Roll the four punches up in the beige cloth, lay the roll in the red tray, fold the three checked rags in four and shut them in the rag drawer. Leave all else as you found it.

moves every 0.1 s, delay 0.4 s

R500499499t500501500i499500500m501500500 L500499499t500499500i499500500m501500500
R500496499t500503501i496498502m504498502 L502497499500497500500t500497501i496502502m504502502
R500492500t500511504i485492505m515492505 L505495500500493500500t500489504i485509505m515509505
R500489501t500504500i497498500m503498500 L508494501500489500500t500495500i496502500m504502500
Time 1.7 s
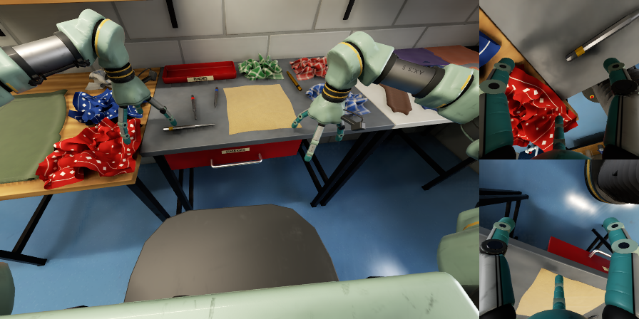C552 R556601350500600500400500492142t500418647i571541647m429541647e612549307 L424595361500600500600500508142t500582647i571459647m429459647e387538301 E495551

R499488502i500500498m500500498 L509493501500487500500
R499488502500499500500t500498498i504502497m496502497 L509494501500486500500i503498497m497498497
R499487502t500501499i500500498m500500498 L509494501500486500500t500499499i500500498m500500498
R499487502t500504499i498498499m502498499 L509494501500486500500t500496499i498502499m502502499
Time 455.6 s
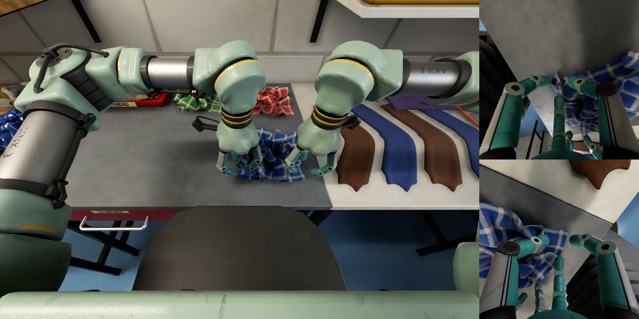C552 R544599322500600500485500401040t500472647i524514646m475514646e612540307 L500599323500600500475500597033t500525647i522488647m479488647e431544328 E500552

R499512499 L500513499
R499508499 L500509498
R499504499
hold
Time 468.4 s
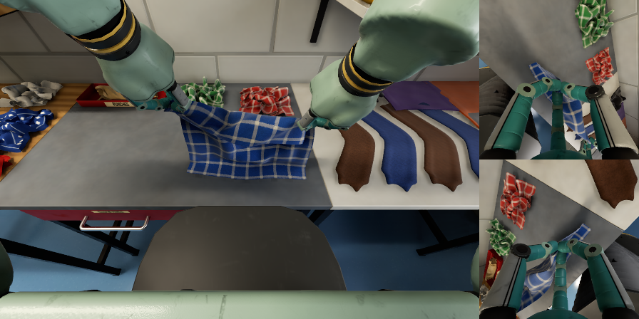C552 R540564326504588548497548412000t500490643i507502641m497505641e607514301 L470555329504588548497452588000t500507644i508502642m494493643e398512304 E500552

R500519519494499500500 L500523521495501501500
R500519518494499500500 L500523521495501501500
R500519518495499500500 L500523520495501501500
R500520516495499500500 L500524520495501500500
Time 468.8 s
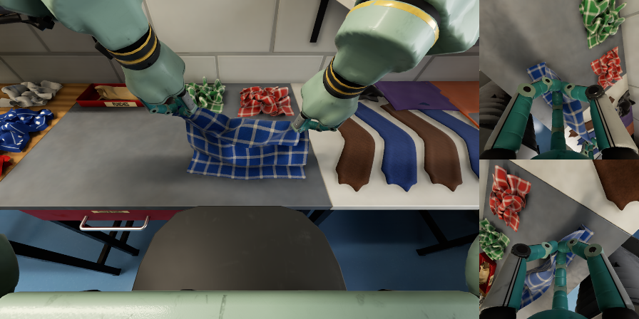C552 R540572332503590543498543410000t500490643i507502642m497505641e608520304 L470563336503590543499457590000t500507644i508502642m494493643e399518308 E500552

R500520515495499500500 L500524520495500500500
R499520515495500500500 L500524519495500500500
R500519515495500500500 L500524519495500501500
R500519515495500500500 L500524519495500501500
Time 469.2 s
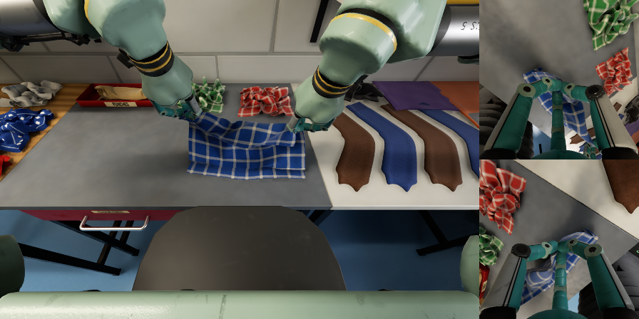C552 R540578338503593536499536407000t500490643i507502642m497505641e607525307 L470571343503593537500463593000t500507643i508502642m494493643e399524311 E500552

R500519515495500501500 L500524519495500501500
R500519515495500501500m521484481 L500524518495500500500
R500519514495500501500 L500525518495500500500
R499518514495500500500 L500525518495500500500
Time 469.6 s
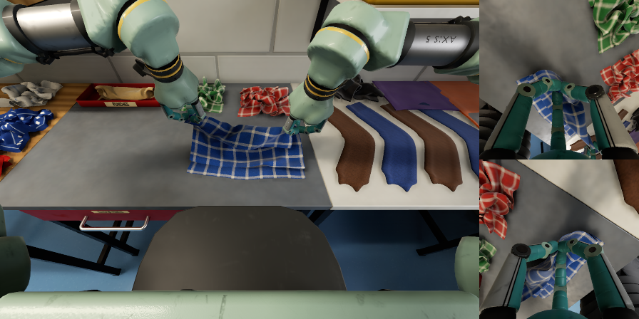C552 R540585343503595530500530405000t500490643i507502642m497505641e606530309 L470580349502595531501469595000t500507643i508502642m494493643e401529314 E500552

R499519513495500500500t500521487 L500525518495500500500
R499518513495500500500 L499525518495500500500
R500518513495500501500 L500525518495500500500
R500517512496500501500i475488480 L500523517495500500500
